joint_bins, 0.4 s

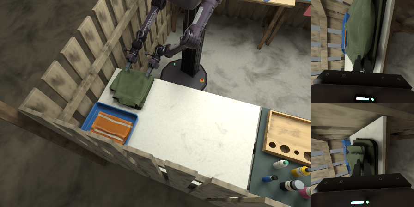R joints -10 2 -7 80 -5 -6 86, 552 -155 49, 88 18 -43, -41 -15 -90, 8. L joints 51 4 -134 70 40 -77 16, 492 8 50, 90 10 -43, -41 -16 -90, 8. Torso joints 880. Base. Camera 1010 675 1211, -29 -36 -89, -65 75 -9

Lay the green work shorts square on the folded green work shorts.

127 128 128 132 128 125 128 59 131 129 127 132 129 125 126 61 128 128 128 128
